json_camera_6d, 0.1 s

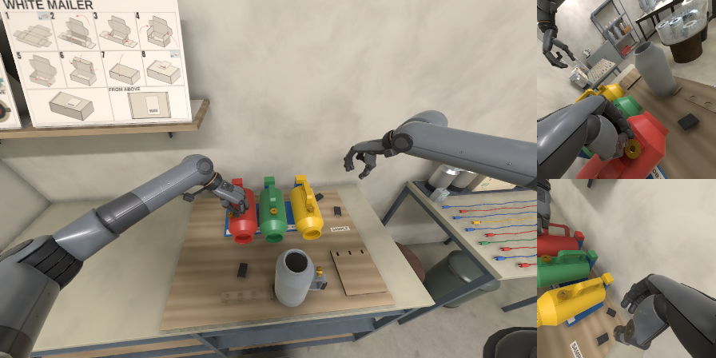R 296 -27 620, -1 75 66, -50 -57 65, 32, tips 17 23 124, 26 71 124, 6 71 125, -13 40 67. L -118 124 661, 0 75 66, -100 -5 6, 0, tips 12 -50 117, 24 -48 120, 6 -58 123, -14 -43 56. Base. Head -5 41. Camera 724, 0 -75 -66
{"right": {"position": [0.296, -0.027, 0.620], "rotation": [-0.867, 0.324, -0.378, -0.498, -0.573, 0.651], "gripper": 0.032, "thumb": [0.017, 0.023, 0.124], "index": [0.026, 0.071, 0.124], "middle": [0.006, 0.071, 0.125], "ring": [-0.013, 0.040, 0.067]}, "left": {"position": [-0.118, 0.124, 0.661], "rotation": [-0.080, 0.661, -0.746, -0.997, -0.051, 0.062], "gripper": 0.000, "thumb": [0.012, -0.050, 0.117], "index": [0.024, -0.048, 0.120], "middle": [0.006, -0.058, 0.123], "ring": [-0.014, -0.043, 0.056]}, "base": [0.000, 0.000, 0.000], "head": [-0.086, 0.721]}

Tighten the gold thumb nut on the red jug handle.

{"right": {"position": [0.296, -0.028, 0.622], "rotation": [-0.867, 0.324, -0.378, -0.498, -0.571, 0.652], "gripper": 0.032, "thumb": [0.018, 0.022, 0.123], "index": [0.026, 0.071, 0.124], "middle": [0.006, 0.071, 0.125], "ring": [-0.013, 0.040, 0.067]}, "left": {"position": [-0.120, 0.125, 0.663], "rotation": [-0.079, 0.659, -0.748, -0.997, -0.051, 0.060], "gripper": 0.011, "thumb": [0.016, -0.033, 0.123], "index": [0.025, -0.061, 0.125], "middle": [0.006, -0.060, 0.125], "ring": [-0.013, -0.040, 0.066]}, "base": [0.000, 0.000, 0.000], "head": [-0.085, 0.721]}
